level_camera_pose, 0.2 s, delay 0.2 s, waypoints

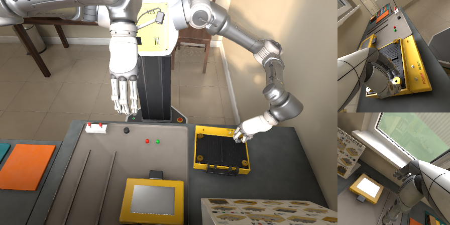R -95 392 394, 0 100 0, -4 0 -100, 104, tips 9 -10 133, 25 112 135, 7 113 135, -11 113 131. L 324 758 482, 0 100 1, 98 0 20, 22, tips 15 -30 134, 26 -69 135, 7 -68 135, -11 -45 64. Base. Camera 836, 0 77 64, 100 0 0
R476598348500600500496500400104t500500500i500500500m500500500r500500500 L581689371500600501598500520022t500500500i500500500m500500500r500500500 B500500500

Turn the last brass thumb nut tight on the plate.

L581690371500600500578500563027t500501500i500497500m500496500r500501504
